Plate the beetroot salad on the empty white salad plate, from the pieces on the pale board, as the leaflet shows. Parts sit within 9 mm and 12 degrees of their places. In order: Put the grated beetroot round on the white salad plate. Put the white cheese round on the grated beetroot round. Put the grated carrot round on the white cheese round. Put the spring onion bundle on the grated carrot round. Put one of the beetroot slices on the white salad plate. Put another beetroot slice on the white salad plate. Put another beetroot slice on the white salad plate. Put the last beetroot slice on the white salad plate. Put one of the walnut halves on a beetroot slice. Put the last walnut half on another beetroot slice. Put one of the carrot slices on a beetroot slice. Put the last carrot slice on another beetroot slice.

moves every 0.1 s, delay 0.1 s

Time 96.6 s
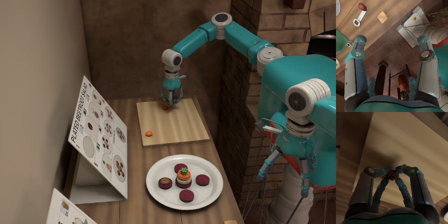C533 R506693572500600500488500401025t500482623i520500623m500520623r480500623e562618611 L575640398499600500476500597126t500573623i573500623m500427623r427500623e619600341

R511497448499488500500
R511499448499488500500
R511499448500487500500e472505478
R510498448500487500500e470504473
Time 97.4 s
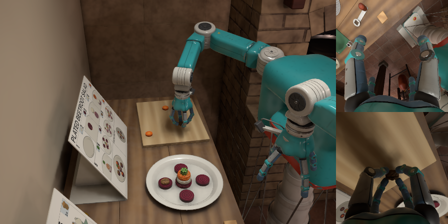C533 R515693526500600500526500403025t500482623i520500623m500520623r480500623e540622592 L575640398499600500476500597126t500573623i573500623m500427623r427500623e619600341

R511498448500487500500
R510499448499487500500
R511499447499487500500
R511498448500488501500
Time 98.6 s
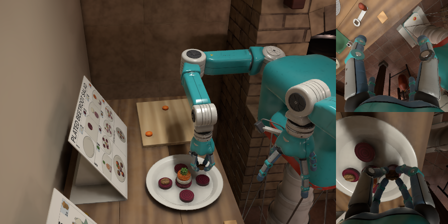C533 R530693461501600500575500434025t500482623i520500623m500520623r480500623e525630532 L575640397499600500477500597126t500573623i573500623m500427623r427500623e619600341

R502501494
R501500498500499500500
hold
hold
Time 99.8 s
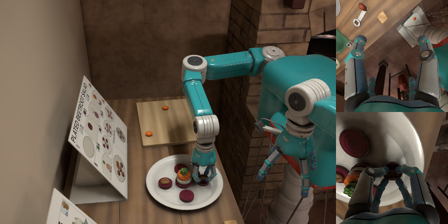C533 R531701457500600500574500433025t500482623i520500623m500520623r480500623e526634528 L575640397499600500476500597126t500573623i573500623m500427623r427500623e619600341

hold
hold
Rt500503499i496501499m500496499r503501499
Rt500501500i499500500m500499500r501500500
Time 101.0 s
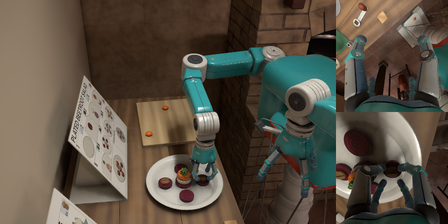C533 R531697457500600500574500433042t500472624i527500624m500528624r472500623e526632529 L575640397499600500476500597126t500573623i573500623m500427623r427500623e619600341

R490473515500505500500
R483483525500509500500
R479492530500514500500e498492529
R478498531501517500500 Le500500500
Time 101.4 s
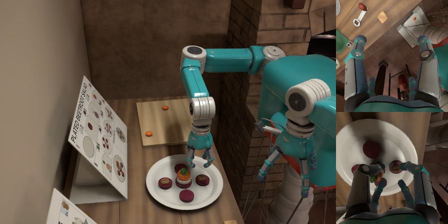C533 R526686464500600500569500428045t500471623i529500624m500529624r471500623e525626536 L575640397499600500476500597126t500573623i573500623m500427623r427500623e619600341

R479499530501517500500
R479500531500518500500e500499527
R477497531500518500500e502496526
R479499531500518500500e503497526
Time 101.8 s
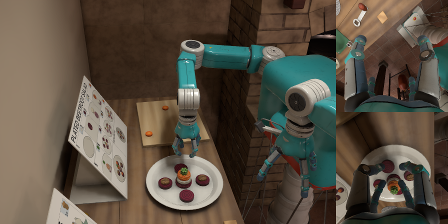C533 R516686477500600500548500412045t500471623i530500624m500529624r471500623e524625548 L575640397499600500476500597126t500573623i573500623m500427623r427500623e619601342

R479498530500518500500e503498523
R479500531500518500500
R478500531500517500500
R477498531501518500500
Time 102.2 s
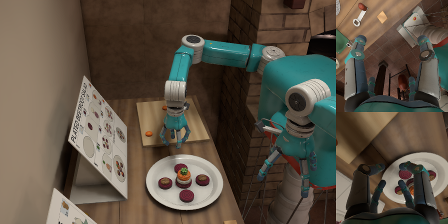C533 R506686490500600500523500403045t500471623i530500624m500529624r471500623e526624559 L575640397499600500476500597126t500573623i573500623m500427623r427500623e619600341

R479498531501518500500
R478499531500518501500
R478501531500518501500
R479502531500518500500e504500513
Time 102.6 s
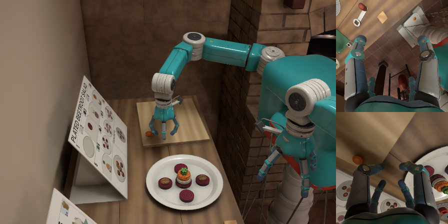C533 R495686504500600500496500400045t500471623i530500624m500529624r471500623e528624568 L575640397499600500476500597126t500573623i573500623m500427623r427500623e619600341

R479504530500518500500e504500511
R479508529500518500500
R481515527501518500500
R484520523501517500500
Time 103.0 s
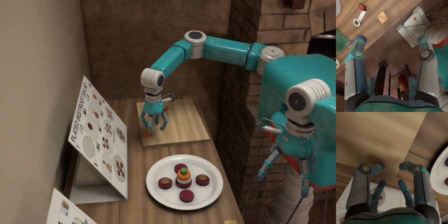C533 R486689517500600500468500405045t500471623i530500624m500529624r471500623e529625573 L575640397499600500476500597126t500573623i573500623m500427623r427500623e619600341

R490521515500517501500
R495517508500517501500
R498512504500514500500
R500507501500509500500
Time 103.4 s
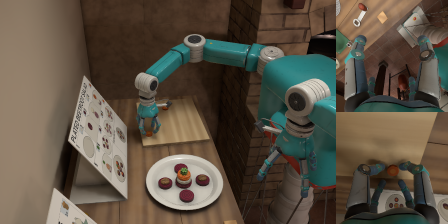C533 R480698524500600500445500417045t500471623i530500624m500529624r471500623e530630575 L575640398499600500476500597126t500573623i573500623m500427623r427500623e619600341

R501503500
hold
hold
hold
hold
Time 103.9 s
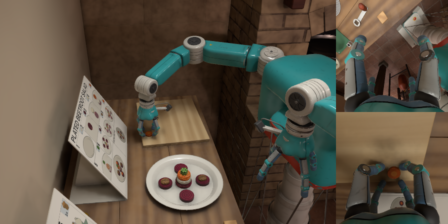C533 R480700524500600500438500421045t500471623i530500624m500529624r471500623e529631574 L575640397499600500476500597126t500573623i573500623m500427623r427500623e619600341

R502502498t500506500i494500500m500494500r505500500
R502505497
R502505498t500506500i494500500m500494500r505500500
R501502499t500506500i494500500m500494500r505500500
Rt500506500i494500500m500494500r505500500
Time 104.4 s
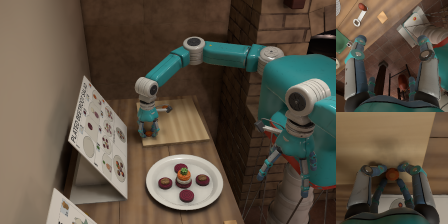C533 R480701523500600500438500421035t500476623i525500624m500525623r475500623e529632574 L575640397499600500476500597126t500573623i573500623m500427623r427500623e619600341

R501502501t500506500i494500500m500494500r505500500
Rt500506500i494500500m500494500r505500500
Rt500501500i494500500m500499500r505500500
Rt500503498i496500498m500496498r502500499
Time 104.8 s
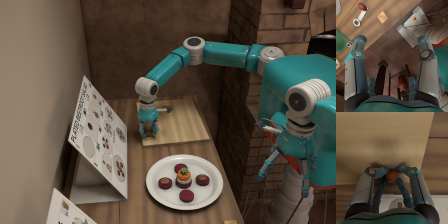C533 R480701523500600500438500421025t500482624i519500624m500521624r480500624e529632574 L575640397499600500476500597126t500573623i573500623m500427623r427500623e619600341

Rt500506497i493500496m500492496r506500497
R501501501m500492497
R501497501t500505498m500493498r505500498
R501492501i494500498
R501485499
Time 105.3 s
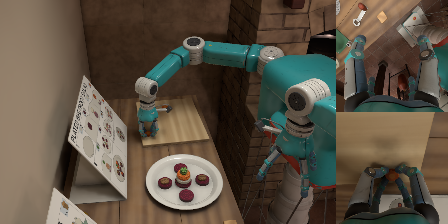C533 R480701523500600500438500421024t500483623i519500623m500520623r481500623e529632574 L575640397499600500476500597126t500573623i573500623m500427623r427500623e619600341

R502477495e500487499
R504472489e499484496
R510472478500501500500
R515475466
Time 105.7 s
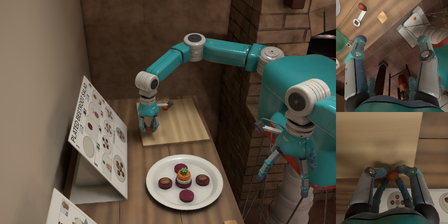C533 R481693521500600500438500421024t500483623i519500623m500520624r481500623e529627573 L575640397499600500476500597126t500573623i573500623m500427623r427500623e619600341

R517482459
R518489456
R519494455e492497471
R519497455e493497469
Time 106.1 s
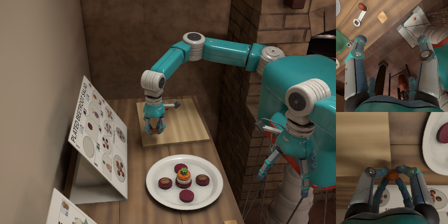C533 R488685504500600500438500422024t500483623i519500623m500520624r481500623e527624565 L575639397499600500476500597126t500573623i573500623m500427623r427500623e619600341

R519498454
R519498455
R519498455
R519499455
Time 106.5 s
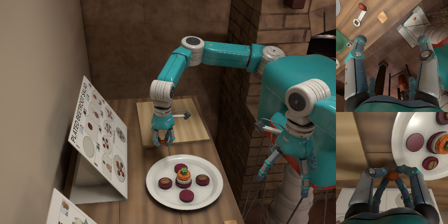C533 R497685484500600500438500422024t500483623i519500623m500520624r481500623e525624551 L575640397499600500476500597126t500573623i573500623m500427623r427500623e619600341

R519498455e501498461
R519498454
R519498454
R519500455
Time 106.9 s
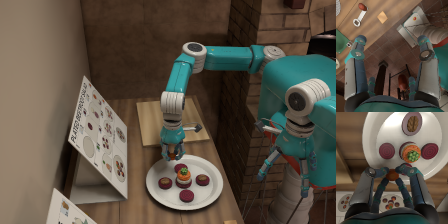C533 R505685464500600500438500422024t500483623i519500623m500520624r481500623e525624533 L575640397499600500476500597126t500573623i573500623m500427623r427500623e619600341

R518501456
R518504457
R514513467
R510520479
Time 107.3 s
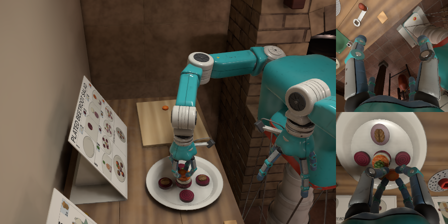C533 R514686445501600500438500422024t500483623i519500623m500520624r481500623e531626515 L575640397499600500476500597126t500573623i573500623m500427623r427500623e619600341

R505519490
R502512496
R501505499
hold
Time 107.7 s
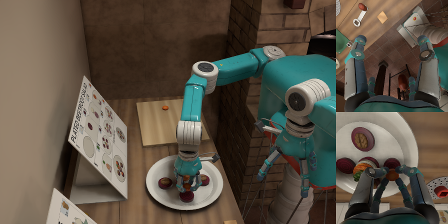C533 R516694439500600500438500422024t500483623i519500623m500520624r481500623e533631509 L575640397499600500477500597126t500573623i573500623m500427623r427500623e619600341

hold
hold
hold
R501505501e500501499
R502512501e500505499
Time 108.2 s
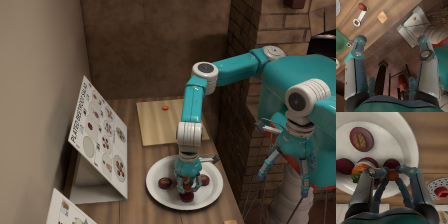C533 R516694439500600500438500422024t500483623i519500623m500520624r481500623e533632509 L575640397499600500476500597126t500573623i573500623m500427623r427500623e619600341

R502514501e500508499
R501512501e501506500
R500508500e501505498
R501504500
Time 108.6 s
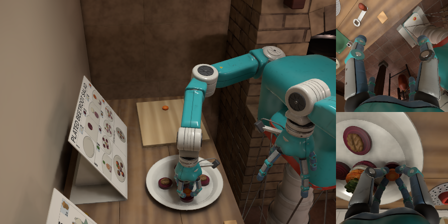C533 R516700439500600500438500422024t500483623i519500623m500520624r481500623e534634509 L575639397499600500476500597126t500573623i573500623m500427623r427500623e619600341

R501502501
hold
hold
R501499500
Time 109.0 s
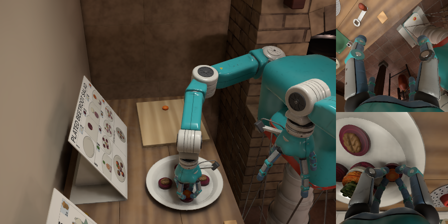C533 R516702439500600500438500422024t500483623i519500623m500520624r481500623e534635508 L575639398499600500476500597126t500573623i573500623m500427623r427500623e619600341

Rt500503499i495500498m500495498r504500498
Rt500501500i498500500m500498500r501500500
R501498500t500499500i501500500m500501500r499500500
Rt500498500i502500500m500502500r498500500
Rt500497500i503500500m500504500r497500500
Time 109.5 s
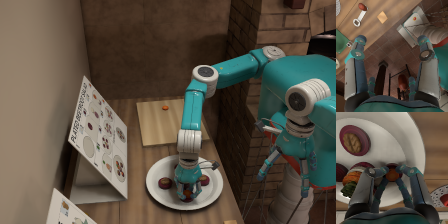C533 R517702439500600500438500422026t500481624i520500624m500521624r480500623e534635508 L575640397499600500476500597126t500573623i573500623m500427623r427500623e619600341

R500496500t500496500i504500500m500505500r496500500
R500494500t500490500i509500500m500511500r491500500
R501488500t500491499i508500499m500507499r493500500
R501481501
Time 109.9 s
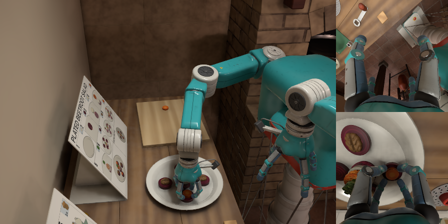C533 R516700439500600500438500422040t500474624i526500624m500528624r474500623e534634508 L575640397499600500476500597126t500573623i573500623m500427623r427500623e619600341

R500472502
R500466506
R498469522
R496477540e485481541
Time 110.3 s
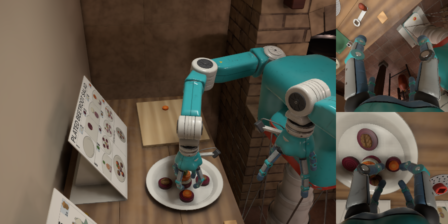C533 R516688441500600500438500422047t500470623i530500623m500530623r471500623e532629511 L575640397499600500476500597126t500573623i573500623m500427623r427500623e619600341

R494488550
R494495554
R495499554
R495499554
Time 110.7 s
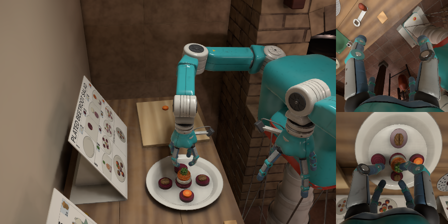C533 R513684463500600499438500422047t500470623i530500623m500530623r471500623e526623531 L575640397499600500476500597126t500573623i573500623m500427623r427500623e619600341

R495498554
R494498554e504494548
R494499553
R495499553
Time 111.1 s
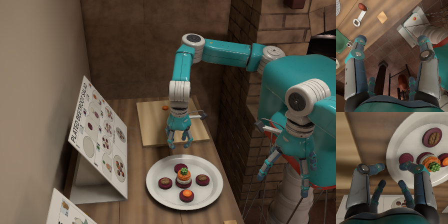C533 R510684487500600500438500422047t500470623i530500623m500530623r471500623e525622554 L575640398499600500476500597126t500573623i573500623m500427623r427500623e619600341

R494499554
R494498554
R494498553
R495499554e522494540
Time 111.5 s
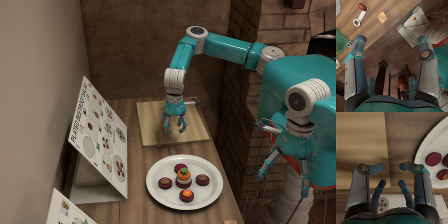C533 R506684510500600500438500422047t500470623i530500623m500530623r471500623e531621575 L575639397499600500476500597126t500573623i573500623m500427623r427500623e619600341

R495499554
R494498554
R494499553
R494499554
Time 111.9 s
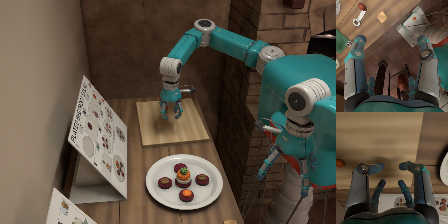C533 R503684534500600500438500422047t500470623i530500623m500530623r471500623e540619592 L575640398499600500476500597126t500573623i573500623m500427623r427500623e619600341

R494500554
R494502553
R494507553
R495513550
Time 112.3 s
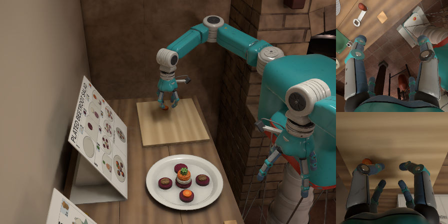C533 R500685557500600500438500422047t500470623i530500623m500530623r471500623e551618604 L575640397499600500476500597126t500573623i573500623m500427623r427500623e619600341

R496519540e512501509
R497523529
R498522517
R500520509
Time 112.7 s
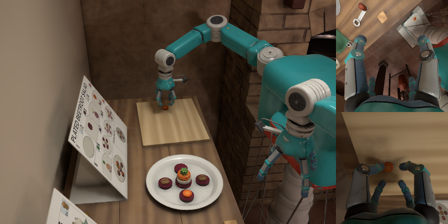C533 R498694573500600500438500422047t500470623i530500623m500530623r471500623e557619608 L575640397499600500476500597126t500573623i573500623m500427623r427500623e619600341

R501513503
R501507501
R500502500
R500500500
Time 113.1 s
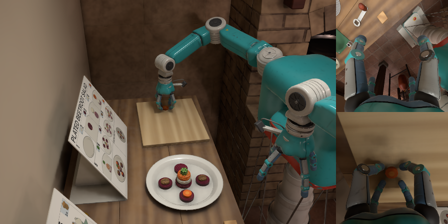C533 R497700574500600500438500422047t500470623i530500623m500530623r471500623e556621608 L575639397499600500476500597126t500573623i573500623m500427623r427500623e619600341

hold
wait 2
R501502501t500505500i496500500m500496500r506500500
R501505501
R500505501i496500500m500496500
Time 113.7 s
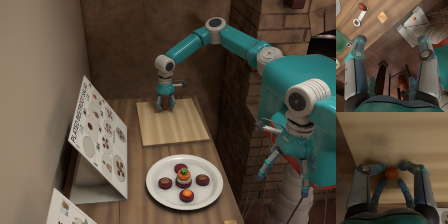C533 R497701574500600500438500422043t500472623i528500623m500529623r473500623e556622608 L575640397499600500476500597126t500573623i573500623m500427623r427500623e619600341

R500503500t500505500i496500500m500496500r506500499
Ri496500500m500496500r505500500
Rt500504500i496500500m500496500
Rt500505500i496500500m500496500r504500500
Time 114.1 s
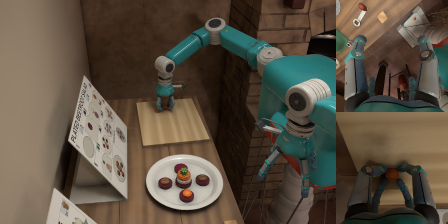C533 R497702575500600500438500422033t500478623i524500623m500524623r479500623e556622608 L575640397499600500476500597126t500573623i573500623m500427623r427500623e619600341

Ri496500500m500496500r505500500
Rt500505500i496500500m500496500
Rt500503500i495500500m500496500r502500500
R502499500t500502499i497500499m500497499r503500499
R502497500t500503498i495500498m500495498r505500498
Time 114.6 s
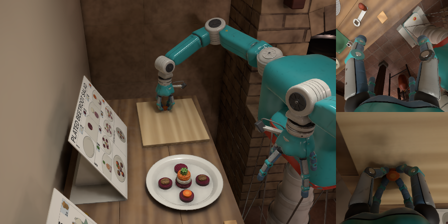C533 R497702574500600500438500422026t500482624i521500624m500521623r481500623e556622608 L575640397499600500476500597126t500573623i573500623m500427623r427500623e619600341

R501492499
R501486496m500496498
R502483487i496500498r505500498
R503484477
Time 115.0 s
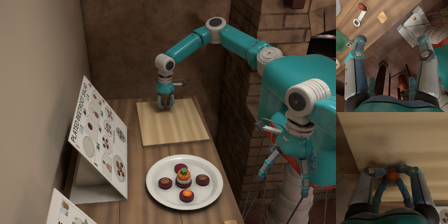C533 R498698573500600500438500422025t500482623i520500623m500521623r482500623e556621608 L575639398499600500476500597126t500573623i573500623m500427623r427500623e619600341

R505487464
R507490455
R507493451e480499483
R507496451
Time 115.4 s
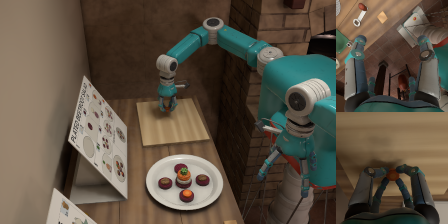C533 R500693556500600500438500422025t500482623i520500623m500521623r482500623e552621605 L575640398499600500476500597126t500573623i573500623m500427623r427500623e619600341

R506497451
R507498450
R507499450
R507499451
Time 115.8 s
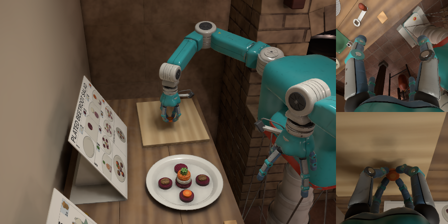C533 R503693535500600500438500422025t500482623i520500623m500521623r482500623e542622595 L575639398499600500476500597126t500573623i573500623m500427623r427500623e619600341

R507499452
R507499451e479503466
R507498451e480500462
R507498451
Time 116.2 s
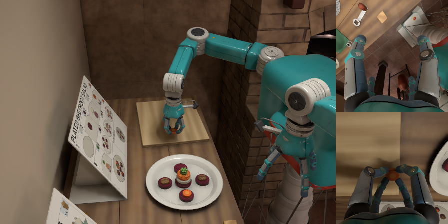C533 R506693513500600500438500422025t500482623i520500623m500521623r482500623e533624581 L575639398499600500476500597126t500573623i573500623m500427623r427500623e619600341

R507499451
R507499450
R507499451499499501500
R507499452
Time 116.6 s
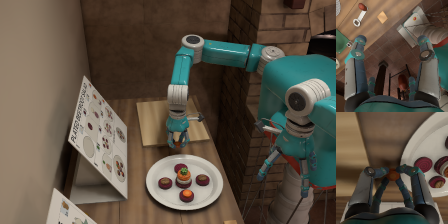C533 R510693491500600500438500422025t500482623i520500623m500521623r482500623e526626563 L575640397499600500476500597126t500573623i573500623m500427623r427500623e619600341

R506500458500500500500
R505501465
R504502476e499501475
R503501487
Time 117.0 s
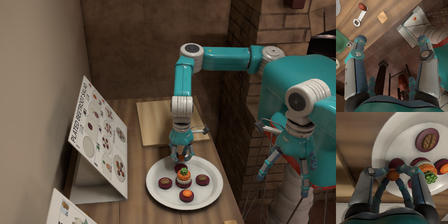C533 R512694474500600500438500421025t500482623i520500623m500521623r482500623e524628546 L575640397499600500476500597126t500573623i573500623m500427623r427500623e619600341

R502500494
hold
hold
hold
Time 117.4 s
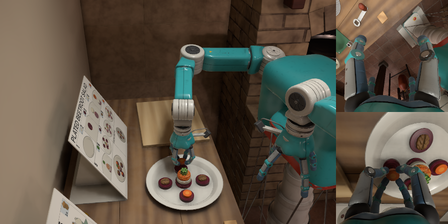C533 R513694472500600500438500421025t500482623i520500623m500521623r482500623e524628542 L575640397499600500476500597126t500573623i573500623m500427623r427500623e619600341

hold
R499506501
R498513501
R500514501
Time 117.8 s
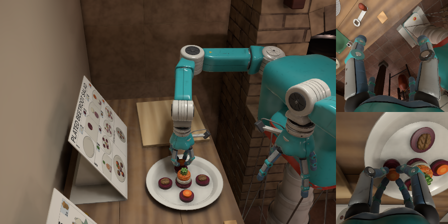C533 R512696472500600500438500422025t500482623i520500623m500521623r482500623e524629542 L575640397499600500476500597126t500573623i573500623m500427623r427500623e619600341

R501512500
R501508500
R500505500
hold
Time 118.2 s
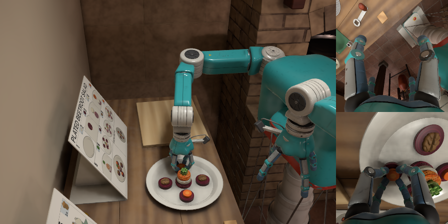C533 R512701472500600500438500421025t500482623i520500623m500521623r482500623e524632542 L575640397499600500476500597126t500573623i573500623m500427623r427500623e619600341

hold
hold
R501498501t500501499i498500499m500498499r502500499
Rt500501500i499500500m500499500r501500500
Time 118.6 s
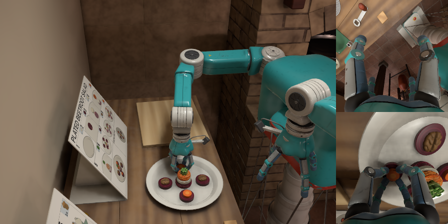C533 R512702472500600500438500421025t500482623i520500623m500521623r482500623e524633541 L575640397499600500476500597126t500573623i573500623m500427623r427500623e619600341

Rt500499500i502500500m500502500r498500500
R501498500t500497500i503500500m500503500r497500500
R501496500t500496500i504500500m500504500r496500500
R500493500t500491500i508500500m500508500r491500500
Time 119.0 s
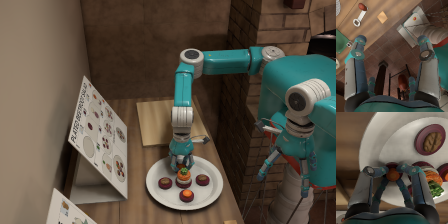C533 R512701472500600500438500421029t500480623i523500623m500523623r480500623e524633542 L575640397499600500476500597126t500573623i573500623m500427623r427500623e619600341

R500488500t500484500i516500500m500516500r483500500
R501482500t500478500i522500500m500522500r477500500
R501472500t500474500i527500500m500527500r473500500
R501464499t500476500i524500500m500524500r475500500
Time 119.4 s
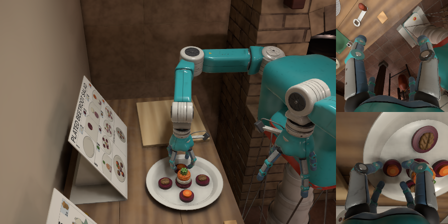C533 R512696472500600500438500422066t500461623i540500623m500540623r462500623e524630542 L575640397499600500476500597126t500573623i573500623m500427623r427500623e619600341

R502461498i515500500m500515500e501476499
R504461496e502478496
R507461492e503479494
R510464487
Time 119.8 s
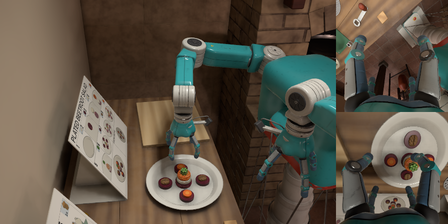C533 R513679471500600500438500421104t500441623i558500624m500559624r442500624e525621542 L575640397499600500476500597126t500573623i573500623m500427623r427500623e619600341

R513466483
R516470480
R517475478
R517480479
